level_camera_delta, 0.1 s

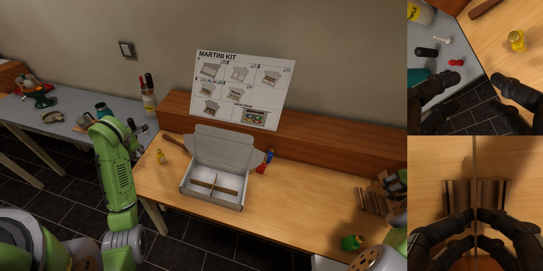R 698 619 294, 1 100 1, -94 1 35, 0, tips 18 -6 146, 18 7 146, -18 7 146, -18 -6 146. L -283 538 470, -12 82 56, 53 53 -66, 33, tips 18 25 147, 18 -25 147, -18 -25 147, -18 25 146. Base. Camera 1566, 0 72 69, 100 0 0

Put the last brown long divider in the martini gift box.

R489463467503488498500t500515491i500477487m500477487r500523487 L500500500500500500501i500499500m500499500r500501500 B500500500
